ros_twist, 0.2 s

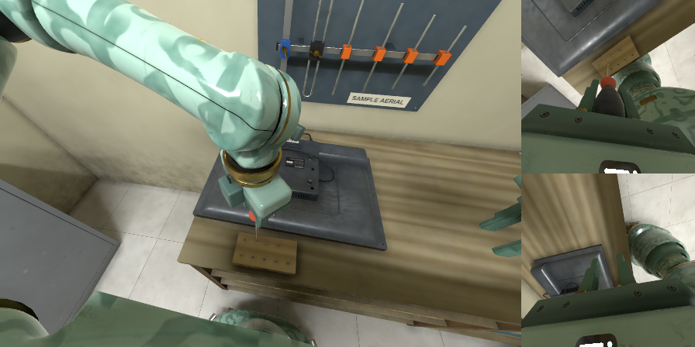R 354 -329 968, -1 1 -100, -100 0 1, 30. L 332 55 950, -1 0 -100, -72 -69 1, 35. Base. Head 11 53. Camera 183 15 1262, 59 12 -80, 20 -98 0

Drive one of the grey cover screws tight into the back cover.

right_twist: {linear: {x: 0.000, y: 0.000, z: 0.000}, angular: {x: 0.00, y: 0.00, z: 0.00}}
right_gripper: {position: 0.030}
left_twist: {linear: {x: -0.036, y: -0.047, z: 0.050}, angular: {x: 0.01, y: -0.01, z: 1.92}}
left_gripper: {position: 0.000}
cmd_vel: {linear: {x: 0.000, y: 0.000}, angular: {z: 0.00}}
head: {pan: 0.00, tilt: 0.00}
